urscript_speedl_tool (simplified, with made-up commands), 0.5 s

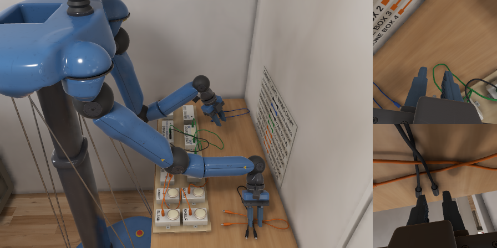R 269 1016 729, 1 82 -57, 100 0 1, 25. L 167 864 1182, 44 90 0, -69 34 -64, 25. Base. Camera 1059, 0 60 80, 100 -1 0

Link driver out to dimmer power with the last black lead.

right: speedl(in_tool([0.000, 0.004, 0.044, 0.00, 0.00, 0.00]), a=5)
right: rq_move(203)
left: speedl(in_tool([0.000, 0.000, 0.000, 0.00, 0.00, 0.00]), a=5)
left: rq_move(186)
set_base([0.000, 0.000, 0.000])
